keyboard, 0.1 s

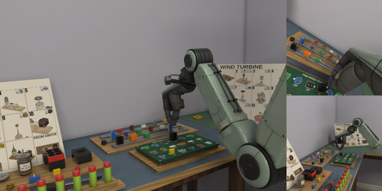R 95 255 905, -4 100 8, -36 -8 93, 0, tips 19 43 148, 22 70 150, 8 52 80, -13 49 71. Base. Camera 1104, -1 18 98, 100 4 0

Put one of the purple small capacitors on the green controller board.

> d11 f2 s20 e1
